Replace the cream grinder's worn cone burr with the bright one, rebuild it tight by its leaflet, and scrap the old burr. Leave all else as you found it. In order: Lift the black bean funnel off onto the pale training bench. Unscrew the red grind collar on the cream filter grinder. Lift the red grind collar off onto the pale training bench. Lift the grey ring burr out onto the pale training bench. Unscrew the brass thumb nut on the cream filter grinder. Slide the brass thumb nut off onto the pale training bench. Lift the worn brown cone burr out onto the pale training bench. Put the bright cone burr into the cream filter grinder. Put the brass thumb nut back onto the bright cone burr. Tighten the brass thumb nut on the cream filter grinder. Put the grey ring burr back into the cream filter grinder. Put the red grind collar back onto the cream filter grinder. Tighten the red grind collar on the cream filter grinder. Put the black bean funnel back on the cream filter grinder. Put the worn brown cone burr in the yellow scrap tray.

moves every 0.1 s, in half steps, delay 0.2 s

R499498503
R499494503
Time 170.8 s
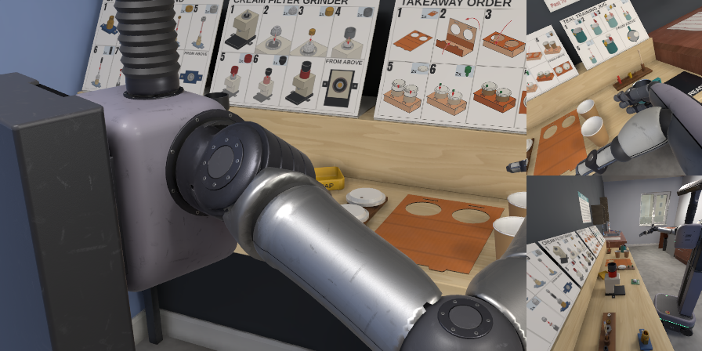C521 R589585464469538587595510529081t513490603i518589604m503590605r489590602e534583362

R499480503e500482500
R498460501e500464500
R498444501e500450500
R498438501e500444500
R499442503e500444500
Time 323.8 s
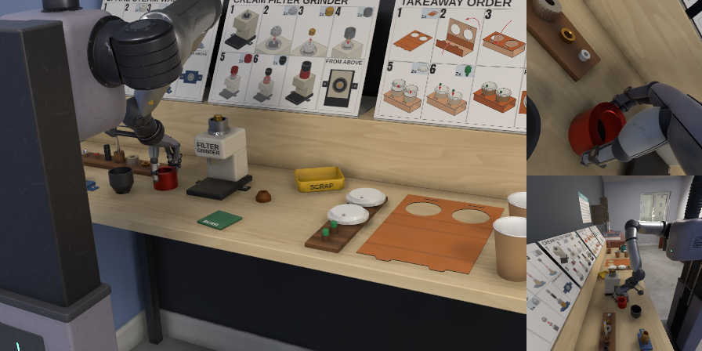C521 R434647647500600500550500587054t513502606i520569605m505569605r492534553e467546605

Rr500500498
Rr500500498
Rr500500498
hold
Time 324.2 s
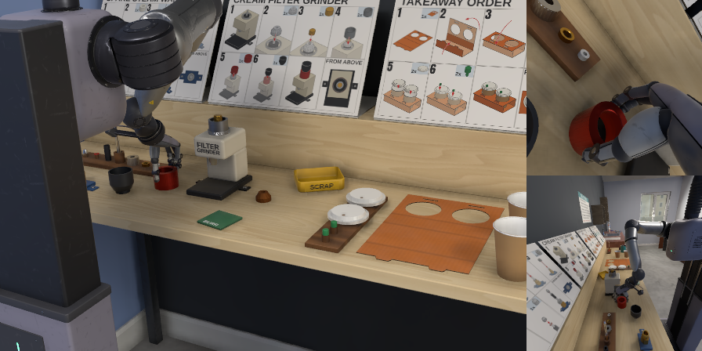C521 R435647647500600500550500587052t513503606i520568605m504568605r492534551e467546605

R497496499r500501498
hold
hold
R499488498t501530496r500501498
R499476498
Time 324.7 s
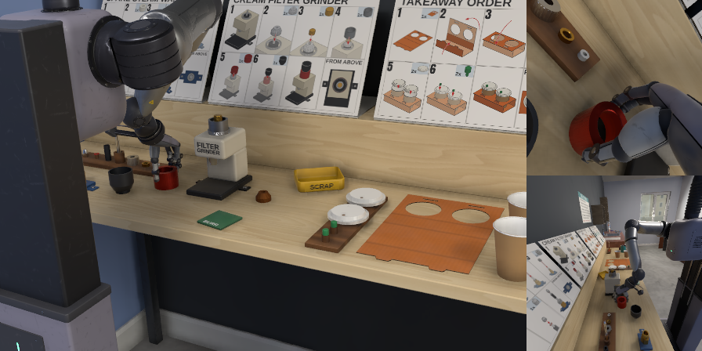C521 R435647647500600500550500587052t513503606i520568605m504568605r492535548e467545605

R504450500500496500500
R512420503500490500500
R525390507500482500500
R536370506500476500500
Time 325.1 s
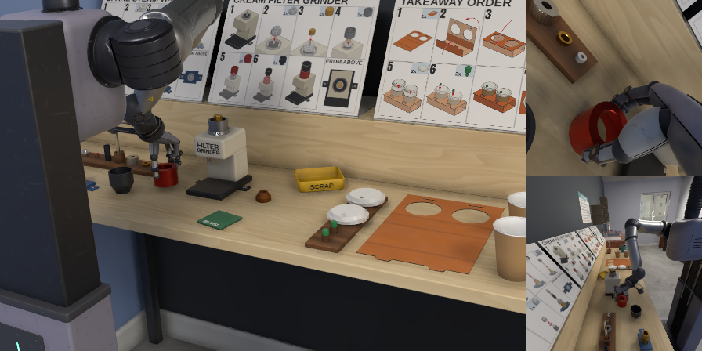C521 R435644647500600500549500587052t513503605i520568605m504568605r492536547e467543604

R545360504500472500500
R555356500500470500500
R566360495500468500500e570400401
R577364492500466500500
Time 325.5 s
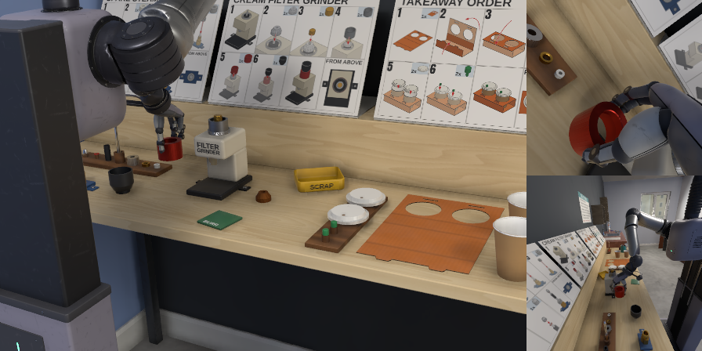C521 R440626648500600500540500592052t513503605i520568605m504568605r492536547e474528597

R592380485500464500500
R607402479500460500500
R609438474500460500500
R597480472500464500500
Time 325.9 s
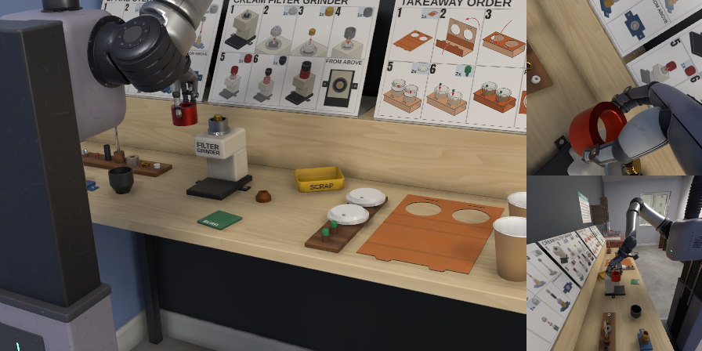C521 R453603647500600500521500598052t513503605i520568605m504568605r492536547e488511577

R571506477500472500500
R542514486
hold
hold
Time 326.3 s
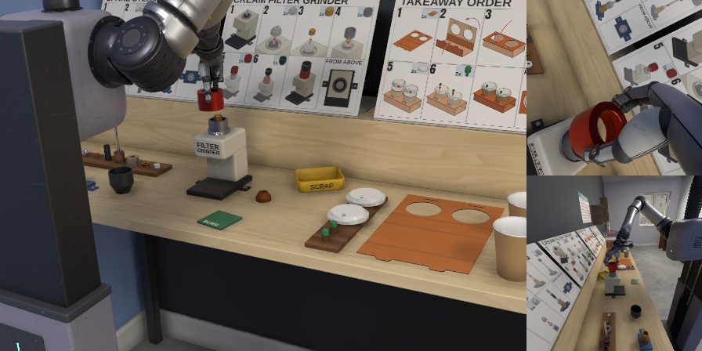C521 R468599643500600500502500600052t513503605i520568605m504568605r492536547e496510567

Rt500531496i498483497m501486497
hold
hold
R495512504
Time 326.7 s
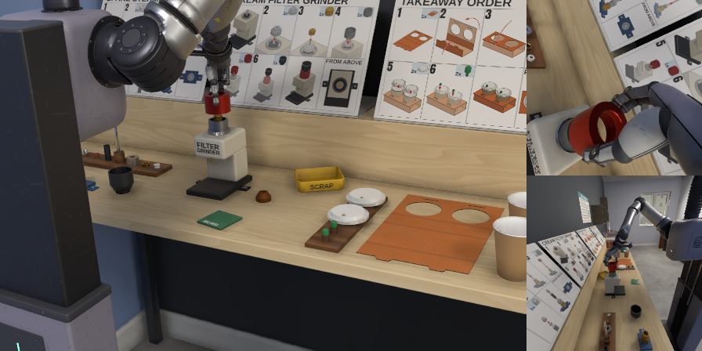C521 R469600642500600500500500600052t512503605i520568605m505568605r492536547e496510566

R494526507
R495540509
R496546506t503530496
R496546502
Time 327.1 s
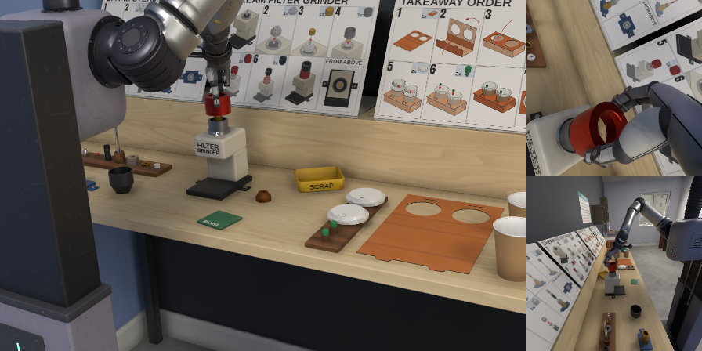C521 R469602643500600500500500600052t511503605i520568605m505568605r492536547e496511567

R497540499
R497532499
R497524499
R498516501t504531496
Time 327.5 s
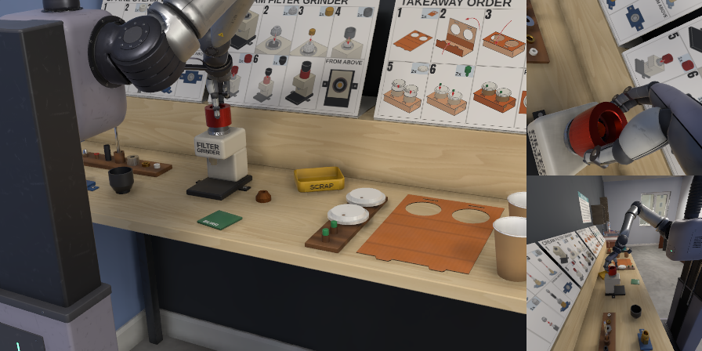C521 R469609644500600500500500600052t511503605i520568605m505568605r492536547e499517571

Re511516500
hold
hold
hold
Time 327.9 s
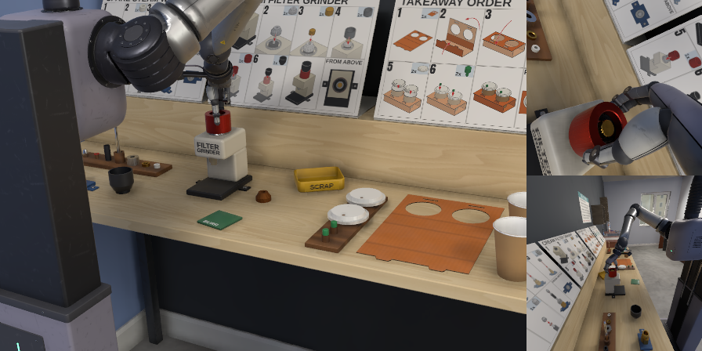C521 R469612644500600500500500600052t512502605i520567605m506568605r492536547e500520572

hold
R498500496500516500500
R499500494500536500500
R499500494500576500500
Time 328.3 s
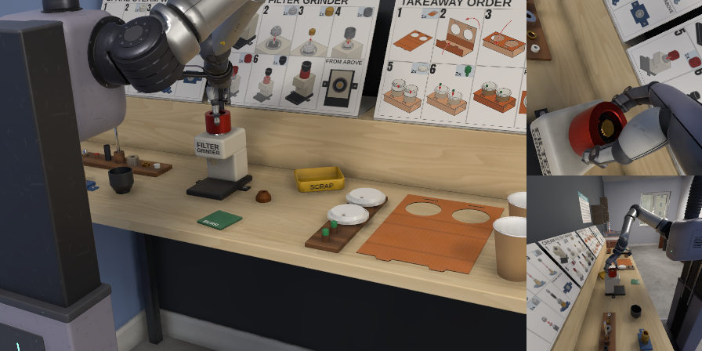C521 R469612644500600500500500600052t513502605i520567605m506568605r492536547e501521572

R499500494500610500500
R498500495500636500500
R498500495500650500500
R496500495500656500500
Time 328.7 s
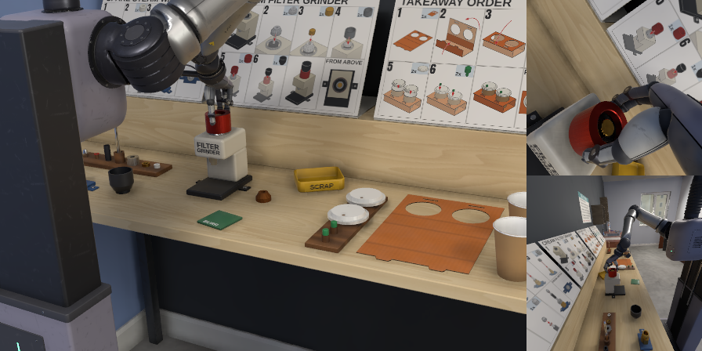C521 R469612643500600500539500592052t513503605i520568605m506568605r492536547e500522574

R496500495499658498500
R494500496499658498500
R493500499499656498500
R493500499499656498500
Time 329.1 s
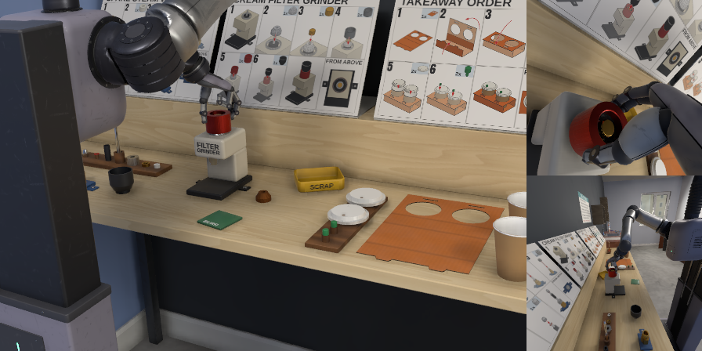C521 R470612643499600500594501534052t512503605i520567605m506568605r492536547e490524586

R493500499500656500500
R492500501500658500500t506531496i497483497
R492500501500658500500
R493500503498658501500
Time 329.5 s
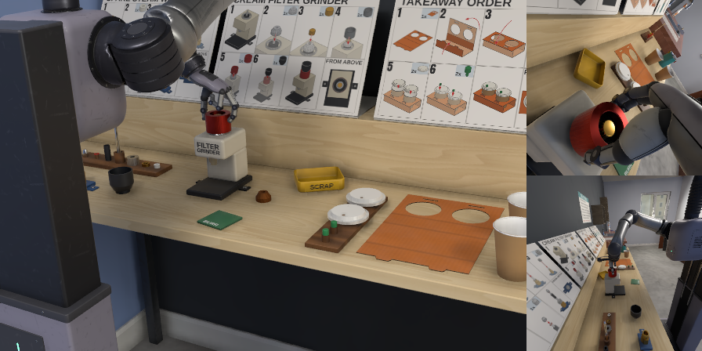C521 R470612642500600501589500454052t511503605i520568605m505568605r492536547e481531595

R493500503499658503500
R495500504501658502500
R498500505501658502500
R499500507500658500500t503529497m500484496
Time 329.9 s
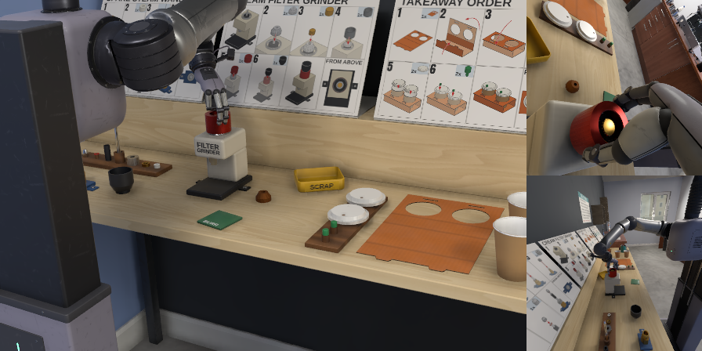C521 R469612642500600501515501401052t514504605i519569605m505569605r492536547e481542599

R501500506500658500500e576514455
R501500506500658500500e596518435
R502500505501658502500
R502500505501660502500t501529497e606504403
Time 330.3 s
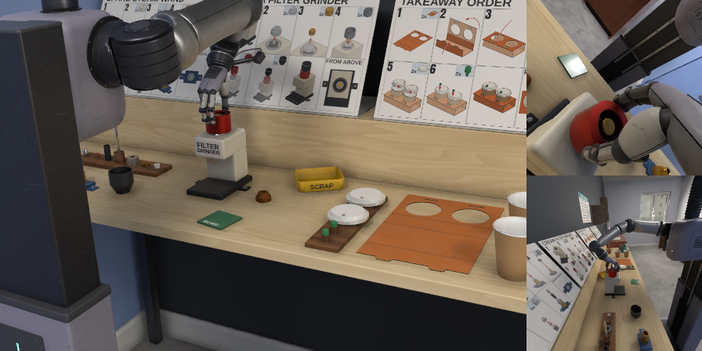C521 R468612642501600501446501416052t514504605i519569605m505569605r492536547e487545596

R504500505501656502500t500522498i499485498m501488497e597496393
R504498505502642504500t500507500i500495500m500496499
R505498502502620504500t500499500i500501500m500501500
R503498503502582504500t501498500i499502500m500501500
